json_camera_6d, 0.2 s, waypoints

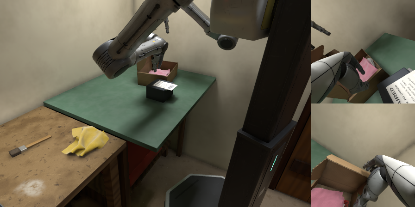R 16 -447 1246, -13 83 55, -84 -38 38, 104, tips 9 -10 133, 25 112 135, 7 113 136, -11 113 131. L 9 -201 1188, -8 77 64, -46 54 -70, 13, tips 15 -30 134, 16 -72 136, 7 -47 80, -11 -43 71. Base. Camera 1350, 3 -87 -50
{"right": {"position": [0.016, -0.447, 1.246], "rotation": [-0.522, 0.416, -0.744, -0.843, -0.382, 0.378], "gripper": 0.104, "thumb": [0.009, -0.010, 0.133], "index": [0.025, 0.112, 0.135], "middle": [0.007, 0.113, 0.136], "ring": [-0.011, 0.113, 0.131]}, "left": {"position": [0.009, -0.201, 1.188], "rotation": [0.886, 0.346, -0.308, -0.457, 0.542, -0.705], "gripper": 0.013, "thumb": [0.015, -0.030, 0.134], "index": [0.016, -0.072, 0.136], "middle": [0.007, -0.047, 0.080], "ring": [-0.011, -0.043, 0.071]}, "base": [0.000, 0.000, 0.000]}

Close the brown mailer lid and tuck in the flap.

{"right": {"position": [-0.004, -0.439, 1.251], "rotation": [-0.520, 0.414, -0.747, -0.844, -0.384, 0.375], "gripper": 0.103, "thumb": [0.009, -0.009, 0.133], "index": [0.025, 0.112, 0.135], "middle": [0.007, 0.113, 0.136], "ring": [-0.011, 0.113, 0.131]}, "left": {"position": [-0.001, -0.204, 1.181], "rotation": [0.897, 0.321, -0.302, -0.441, 0.626, -0.643], "gripper": 0.013, "thumb": [0.015, -0.030, 0.134], "index": [0.017, -0.071, 0.135], "middle": [0.007, -0.047, 0.081], "ring": [-0.011, -0.043, 0.071]}, "base": [0.000, 0.000, 0.000]}
